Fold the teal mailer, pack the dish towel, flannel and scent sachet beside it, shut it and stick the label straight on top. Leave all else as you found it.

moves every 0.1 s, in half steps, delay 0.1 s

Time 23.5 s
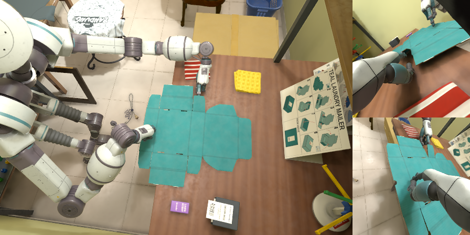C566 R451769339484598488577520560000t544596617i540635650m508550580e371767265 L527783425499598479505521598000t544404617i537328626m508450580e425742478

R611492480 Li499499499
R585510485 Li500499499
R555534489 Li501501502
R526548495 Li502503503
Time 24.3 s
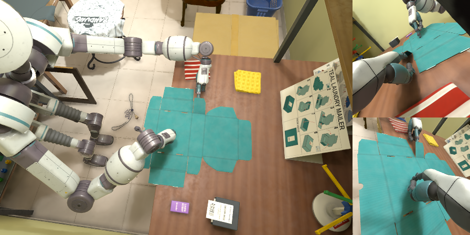C566 R473775335486598490578517560000t544596617i540636649m508550580e377766269 L527783425499598479505521598000t544404617i537331629m508450580e424742478

Li498494494
R501518502 Li497494494
Li498494494
L504502499i499495494
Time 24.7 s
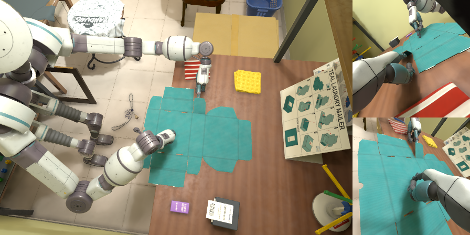C566 R473775335487599491578516560000t544596617i540636650m508550580e377766269 L527783425499598479505521598000t544404617i535327625m508450580e424742478

L506504500i501495494
Li503495494
Li505495494
Li506496494
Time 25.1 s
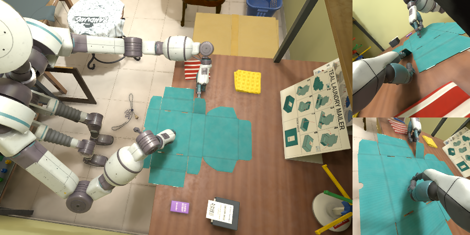C566 R473775335487599491578516560000t544596617i540636650m508550580e377766269 L528783426499598479505521598000t544404617i536323620m508450580e425742478

Li505497496
Ri501500500 Li502497496
L501498498502498499500i498498497
L506476484513494501500i494501501
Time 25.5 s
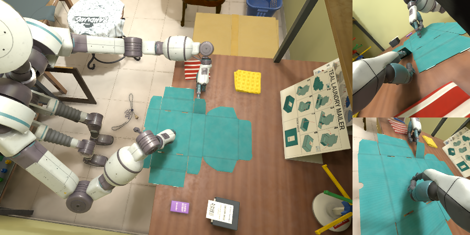C566 R473775335487599491578516560000t544596617i540636649m508550580e377766269 L528783425499598479505521598000t544404617i541320616m508450580e425742478

L507454467521488500500i491506507
Ri501500501 L501446450521482500500i490512513
L487456444515478500500i494513512e492502515
L476472434504476501500i500513511
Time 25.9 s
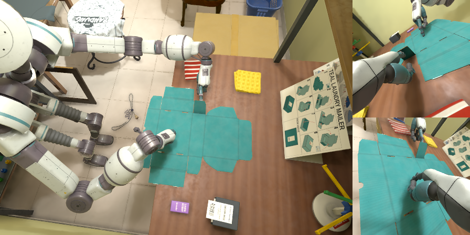C566 R473775335487599491578516560000t544596617i540637650m508550580e376766269 L528775419500600492495508600000t544404617i530330628m508450580e425741479

L470488427500474500500i507504504
Ri500499500 L468508422507476502500i513493494
L472518421516482504500i514487488
L483536430518490505500i512488488
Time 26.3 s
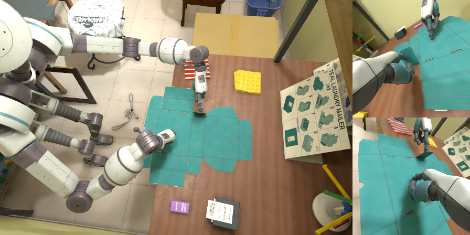C566 R473775335487599491578516560000t544596617i540637650m508550580e376766269 L521772404501600497477503597000t544404617i539334631m508450580e422746478

Ri501500500 L493544450516496504500i504488486
L499534473i494492491
Ri500499500 L501508496i488494493
L506468523491502498500i487498497
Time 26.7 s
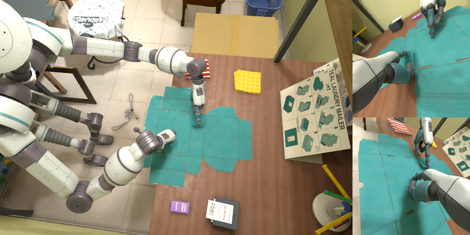C566 R473775335487599491578516560000t544596617i541638649m508550580e376766269 L519779395498600506474493596000t544404617i544321617m508450580e423747474

Ri500498500 L513438548482504497500i487502502
Ri500497501 L525444574476512496500i495507508
L524470589476518496500i503508510
Ri500496502 L491492588480508495500i508508509
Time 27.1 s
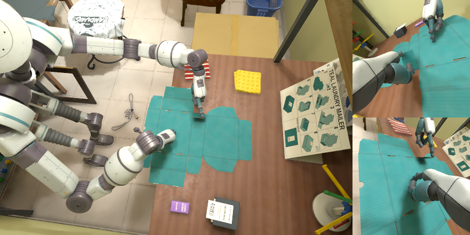C566 R473775335487599491578516560000t544596617i540638648m508550580e376766269 L522769406501600494480506598000t544404617i529323620m508450580e422744480

L448502581484492496500i506504504
Ri499496502 L416506573487482497500i503501501e400544604
L409508569487482497500
Ri499495502 L406516559487486497500
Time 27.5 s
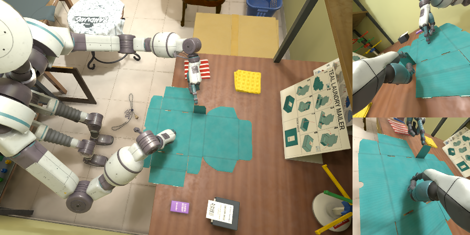C566 R473775335487599491578516560000t544596617i540638649m508550580e376766269 L514768420505599484477517596000t544404617i537329626m508450580e409750494

L406526549487488499500
L403532541487490499500
Ri499494502 L401534540489492499500
L400534538489492499500
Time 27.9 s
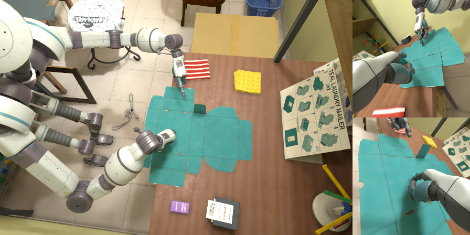C566 R473775335487599491578516560000t544596617i540638649m508550580e377766269 L491773431510596475468527591000t544404617i537328626m508450580e380758515

L402536535491492498500
L406536534491492498500e382488560
Ri500494502 L410532533491492498500e385478558
L411530533491494498500e386482546
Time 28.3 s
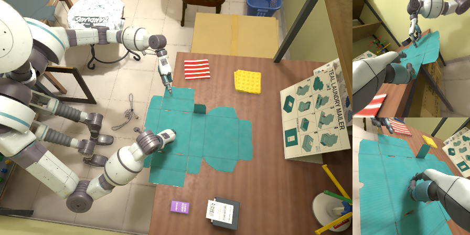C566 R473775335487599491578516560000t544596617i540637649m508550580e377766269 L471779438514594470463533587000t544404617i537328626m508450580e355756527

Ri500493502 L413532530491494498500e386500523
L423544528491494498500e389524495
L437564519491494498500
L458586505491496498500
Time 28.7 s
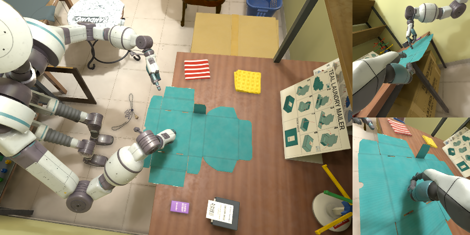C566 R474775335487599491578516560000t544596617i540637649m508550580e377766269 L454787444518592465460540583000t544404617i537328626m508450580e332759528

Ri499492503 L486600494493498498500
L498584463496500499500
L498544426
Ri499492503 L492488419504500501500
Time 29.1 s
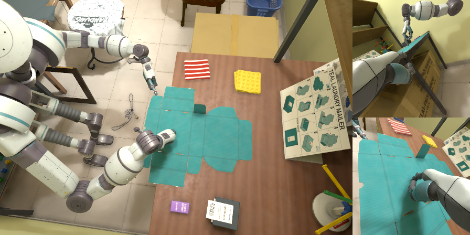C566 R474775335487599491578516560000t544596617i540637649m508550580e377766269 L450804440520590460459544580000t544404617i537328626m508450580e327768519

Ri499492503 L493442450509500504500
L496416478514500506500i499500500
L496410485517500510500i499499499
L493412473520502511500e567458531
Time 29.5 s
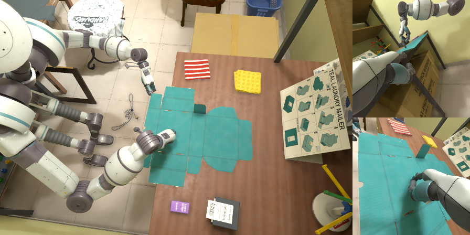C566 R474775335487599491578516560000t544596617i540637649m508550580e377766269 L449792430517593468458537583000t544404617i536328626m508450580e335762526

Ri499491503 L491416461522502513500i499498498e583468516
R497518497 L491428446525502514500i500497497e599480498
L490442434527500513500i502496496e606508469
L489462424527500513500i503497496e609526445
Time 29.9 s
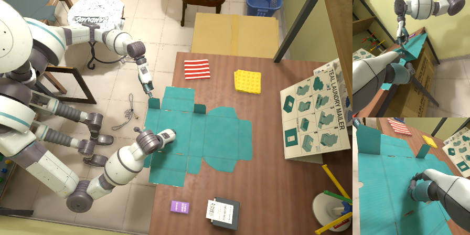C566 R474775335487599491578516560000t544596617i540637649m508550580e377766269 L447778424509598482456521588000t544404617i535328625m508450580e349757527

Ri499491504 L489486416527500513500i504499498e609532430
L490510420524500512500i504501500
L492536434520500511500i502504504
Ri499493503 L497542457513502509500i499505506
